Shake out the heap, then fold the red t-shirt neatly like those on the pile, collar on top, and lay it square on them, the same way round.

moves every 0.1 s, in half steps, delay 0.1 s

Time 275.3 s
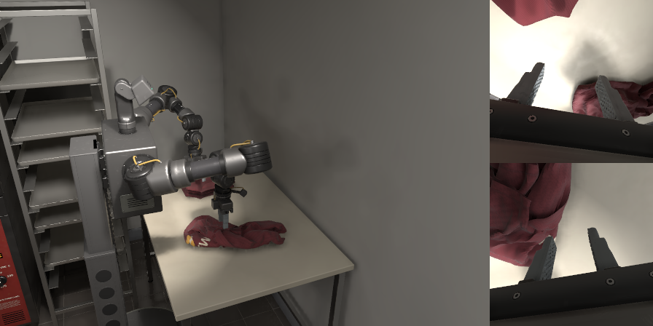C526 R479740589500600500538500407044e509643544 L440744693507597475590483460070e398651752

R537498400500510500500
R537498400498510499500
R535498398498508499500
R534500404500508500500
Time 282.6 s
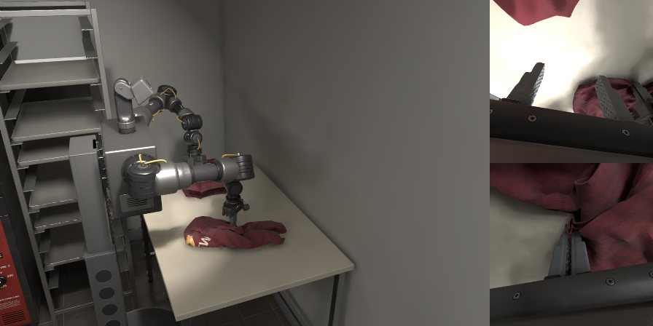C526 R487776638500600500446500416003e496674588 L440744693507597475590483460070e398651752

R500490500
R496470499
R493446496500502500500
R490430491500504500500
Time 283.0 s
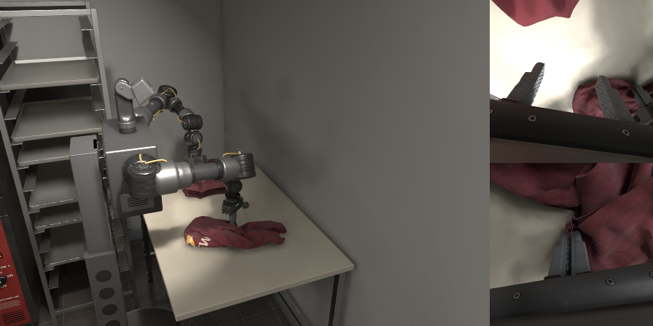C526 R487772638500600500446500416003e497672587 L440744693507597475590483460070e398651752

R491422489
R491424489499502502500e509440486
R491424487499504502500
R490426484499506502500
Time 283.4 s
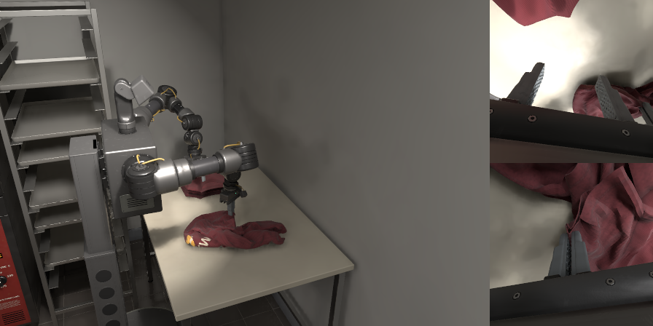C526 R485755636500600500444500417003e499661584 L440744693507597475590483460070e398651752

R492430477498508499500e507444477
R495432467498512499500e504430472
R498438458499512502500e505434464
R502442453499512502500
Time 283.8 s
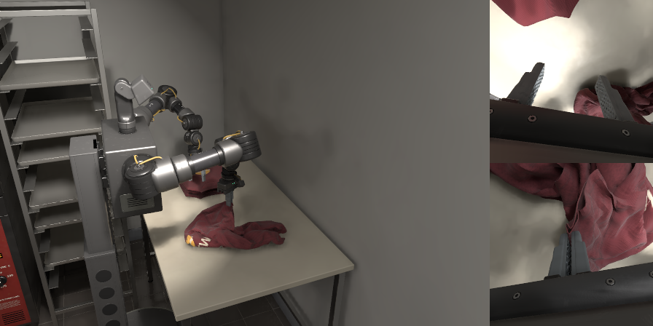C526 R484740630501600500438500421003e501647578 L440744693507597475590483460070e398651752

R504444447500512500500
R505450441500512500500
R507454437500510500500
R507458435499510502500
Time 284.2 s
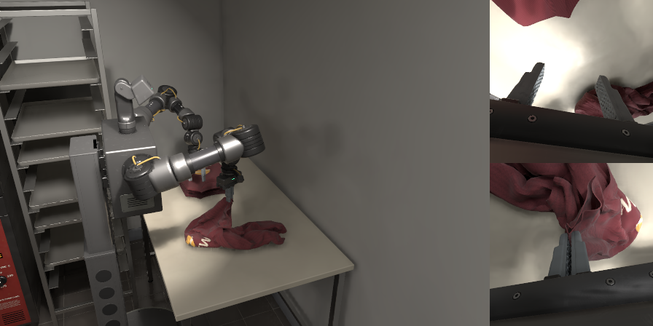C526 R484728618500600501432501427003e503637567 L440744693507596475590483460070e398651752

R510462434498510501500e498450437
R510466432498510499500e492444437
R510468432500510500500e497464428
R510472434499510502500e499478427
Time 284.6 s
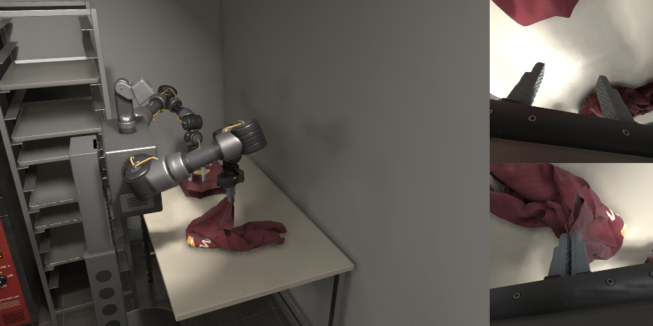C526 R486720604501600500427501432003e503628552 L440744693507596475590483460070e398651752

R509482449
R506490466498504499500
R503494484
hold
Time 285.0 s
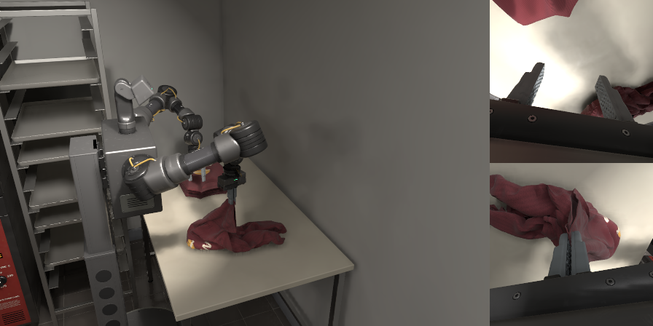C526 R488717594500600500424500435003e503624540 L440744693507597475590483460070e398651752

R499500502
hold
hold
hold
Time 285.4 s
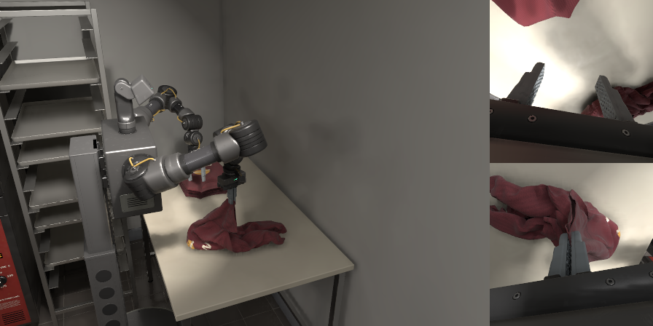C526 R488717594500600500424500435003e503624540 L440744693507597475590483460070e398651752

hold
hold
hold
hold
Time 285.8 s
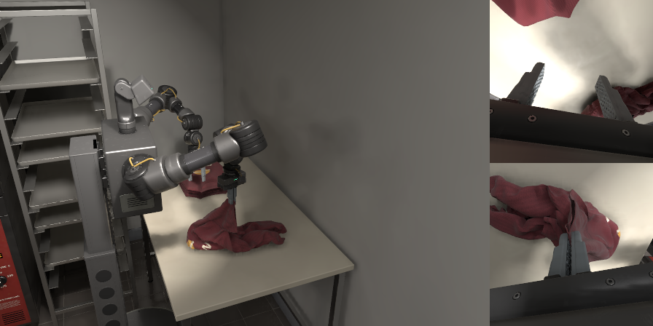C526 R488717594500600500424500435003e503624540 L440744693507597475590483460070e398651752

hold
R503502482500502500500
R505506462500504500500
R507510442502508501500
R509514430500510500500
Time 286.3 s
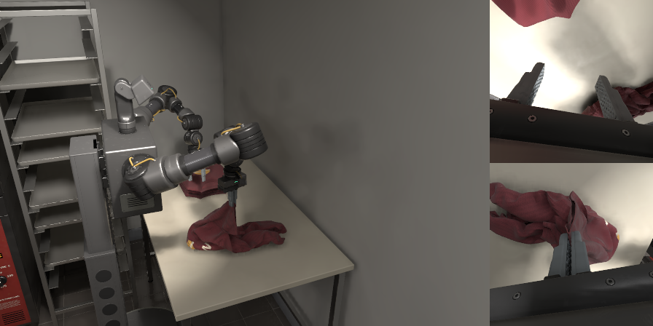C526 R488717589500600500423500437003e503625536 L440744693507596475590483460070e398651752

R508518425500510500500
R506520426499508502500
R505524428500508500500e493520429
R505526428498510499500e490518430
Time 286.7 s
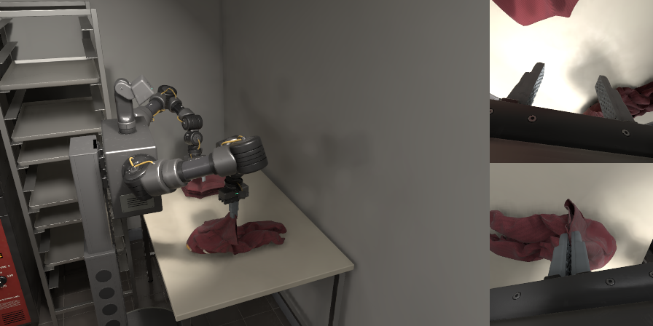C526 R490721575500600500419500441003e503629520 L440744693507597475590483460070e398651752

R503528430498510499500e489526432
R502530432500510500500e486530429
R502534432500512500500
R500536433498514499500
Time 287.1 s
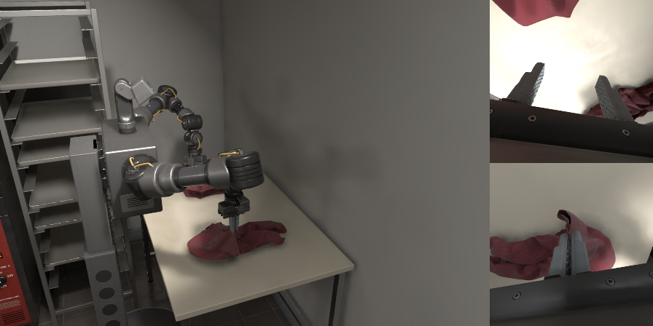C526 R490728558500600500414500448003e500635505 L440744693507596475590483460070e398651752

R496540436498514499500
R496542438500514500500
R493546441500514500500
R492550443500516500500
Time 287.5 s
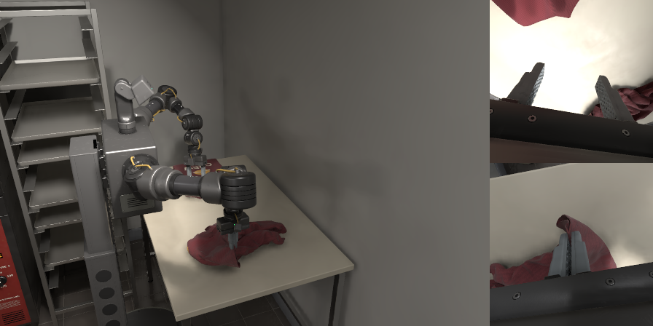C526 R490737544500600500409500457003e495644490 L440744693507596475590483460070e398651752

R492552445500514500500
R491552447500514500500
R488554450499514498500e472534456
R487554452499514498500
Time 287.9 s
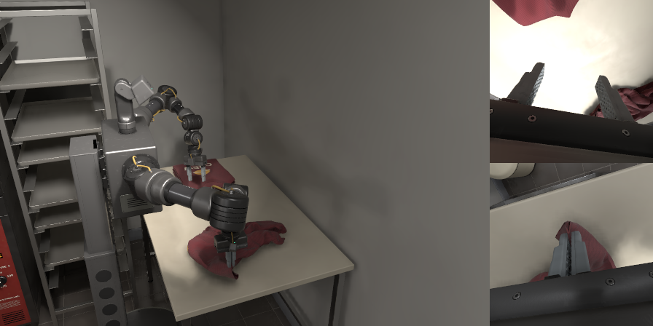C526 R487748533499600500405499467003e489654479 L440744693507597475590483460070e398651752

R490542465500510500500
R494528479
R497512491500502500500
hold
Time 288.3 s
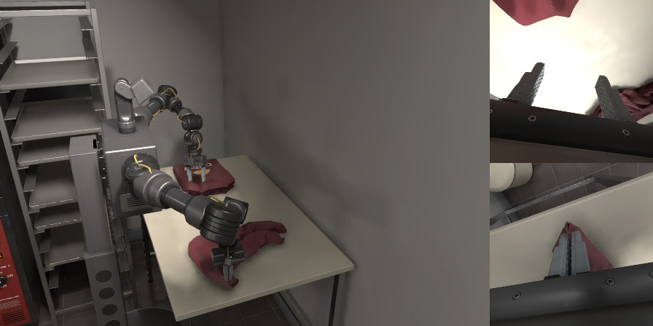C526 R486757526500600500404500473003e484659473 L440744693507597475590483460070e398651752

hold
hold
hold
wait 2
L512496487502508501500
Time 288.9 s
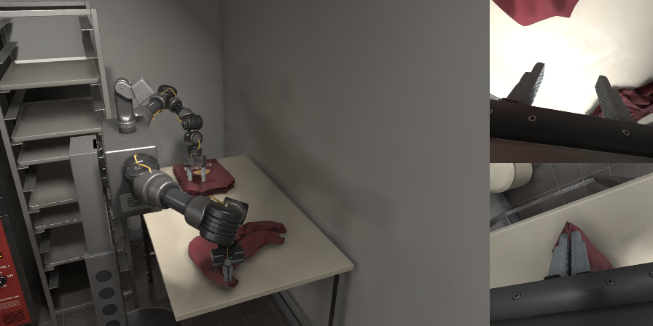C526 R485757526500600500404500473003e484660472 L440744693507597475590483460070e398651752

L526490470504516499495
L541486454507524498500
L550486444509528497491e599470451
L555486437509532497500
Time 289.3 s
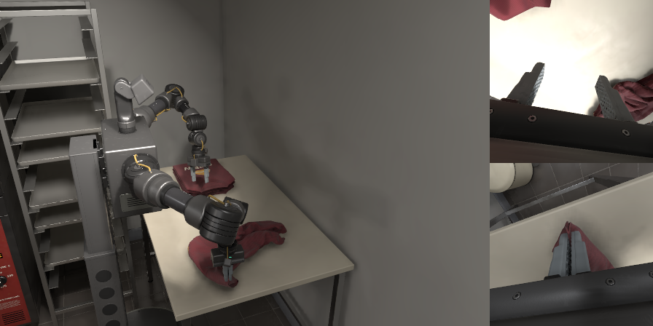C526 R485756526500600500404500473003e484659472 L446742686505597478584484448070e408649748

L553488437509532497488
R500500500 L550492438507532496500
L550494438507532496500
L551496436509532497494
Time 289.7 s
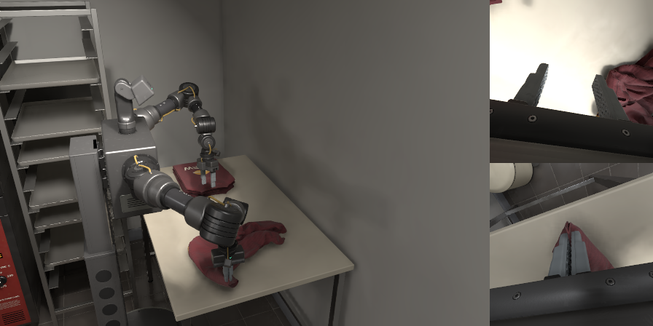C526 R486757526500600500404500473003e484660472 L458740672503599483568486428058e429643734

L551496434509532497493e575480420
L549498436509532497500
L548500433507532496500
L548502433507532496500
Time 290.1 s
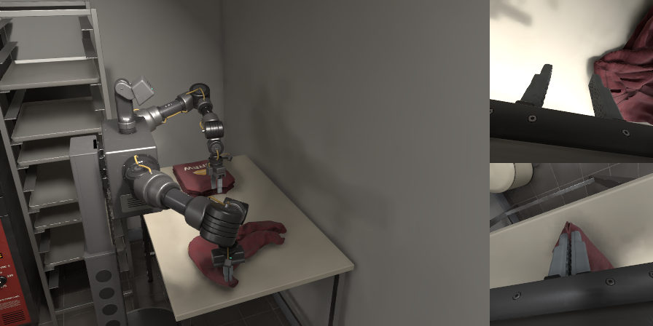C526 R486757526500600500404500473003e484660472 L469739658502599490549490413051e445640717

L547504435507532498497
L548508431504532499500
L547512429504532499500e540502410
L546516431505534497500
